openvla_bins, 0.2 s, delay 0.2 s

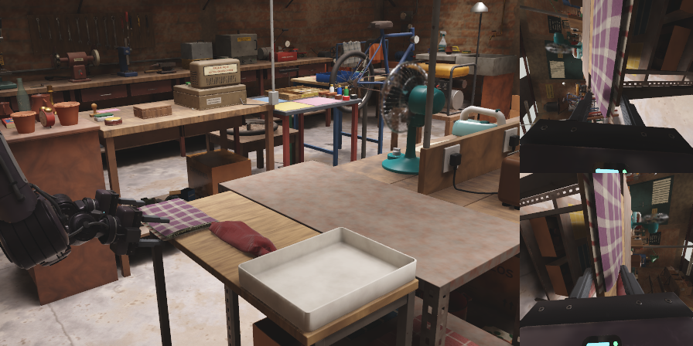R -250 149 1247, 78 10 62, 22 -97 -12, 48. L -340 113 1367, 78 10 62, -21 97 11, 49. Base. Camera 526, -3 -95 -30

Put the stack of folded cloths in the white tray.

128 129 128 128 128 128 93 128 128 128 128 128 128 92 128 128 128
